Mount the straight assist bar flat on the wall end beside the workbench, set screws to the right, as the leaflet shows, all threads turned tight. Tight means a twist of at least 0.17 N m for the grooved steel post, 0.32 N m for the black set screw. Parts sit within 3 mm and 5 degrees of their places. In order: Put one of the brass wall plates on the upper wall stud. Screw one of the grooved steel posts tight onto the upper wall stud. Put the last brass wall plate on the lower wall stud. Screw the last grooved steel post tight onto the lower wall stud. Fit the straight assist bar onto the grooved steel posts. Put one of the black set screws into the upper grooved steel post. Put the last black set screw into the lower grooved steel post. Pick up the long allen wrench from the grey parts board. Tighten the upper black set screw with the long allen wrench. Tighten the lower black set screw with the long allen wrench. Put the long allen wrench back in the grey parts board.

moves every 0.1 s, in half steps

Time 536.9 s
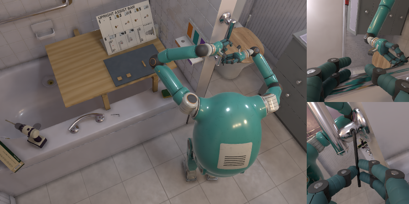C558 R634839548406507466472541587000t500492645i512507647m488508646e723863509 L622781528578539550467592479022t500520645i512481647m488481647e516800515

R495498496496500498500
R499498493493500497500
R500498494489500495500
R500498496487500495500
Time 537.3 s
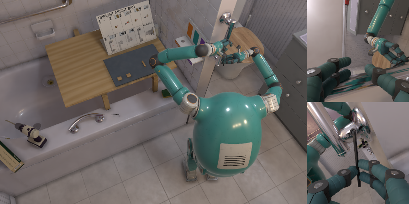C558 R633838547406507466473547584000t500492645i512507647m488508646e724863509 L622781528578539550467592479022t500520645i512481647m488481647e516800515

R500496496487498495500 Lm500500499
R502496496489498495500
R501498498493500497500
hold
